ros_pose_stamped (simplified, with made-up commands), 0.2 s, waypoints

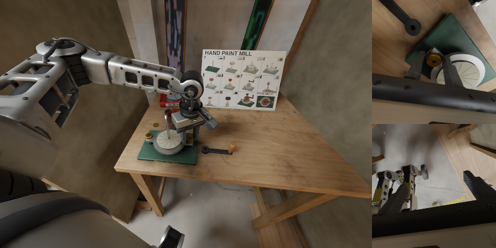R 269 -380 155, 0 0 -100, 0 -100 0, 110. L 399 152 63, 0 1 -100, -78 63 0, 36. Base. Head 25 42. Camera 116 35 413, 67 31 -67, 42 -91 0
right_pose: {position: {x: 0.2693, y: -0.3797, z: 0.1552}, orientation: {x: 1.000, y: 0.000, z: 0.000, w: 0.000}}
right_gripper: {position: 0.1100}
left_pose: {position: {x: 0.3990, y: 0.1522, z: 0.0627}, orientation: {x: -0.431, y: 0.902, z: 0.003, w: 0.002}}
left_gripper: {position: 0.0361}
base: {forward: 0.0000, left: 0.0000, turn_left: 0.000}
head: {pan: 0.435, tilt: 0.736}

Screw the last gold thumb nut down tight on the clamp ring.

right_pose: {position: {x: 0.2694, y: -0.3807, z: 0.1551}, orientation: {x: 1.000, y: 0.000, z: 0.000, w: 0.000}}
left_pose: {position: {x: 0.3990, y: 0.1522, z: 0.0927}, orientation: {x: -0.435, y: 0.900, z: 0.003, w: 0.002}}
head: {pan: 0.434, tilt: 0.736}
